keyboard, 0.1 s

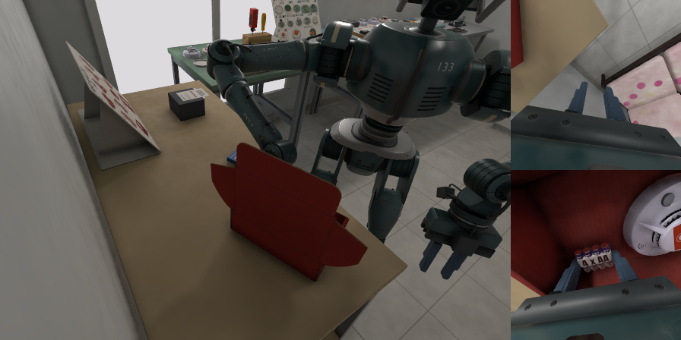R 57 592 464, -14 97 -20, 82 0 -57, 58. L 407 498 300, -9 97 -23, 94 1 -35, 31. Base. Camera 620, 5 66 75, 100 -8 0

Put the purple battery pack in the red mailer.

R> f2 x8
